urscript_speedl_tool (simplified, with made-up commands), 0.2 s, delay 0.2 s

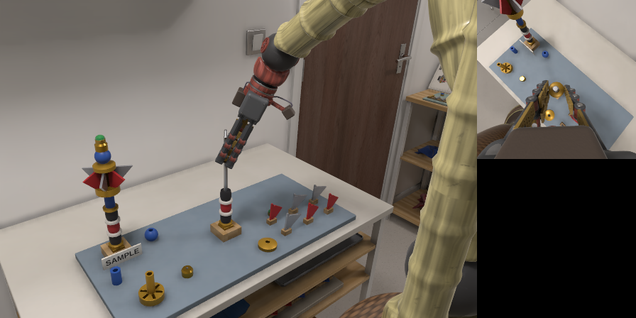R -21 437 907, -41 91 6, 12 0 99, 34. Base. Camera 1471, 0 44 90, 100 -1 0

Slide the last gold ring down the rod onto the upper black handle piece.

speedl(in_tool([-0.068, -0.005, 0.137, 0.00, 0.00, 0.00]), a=5)
rq_move(195)
set_base([0.000, 0.000, 0.00])
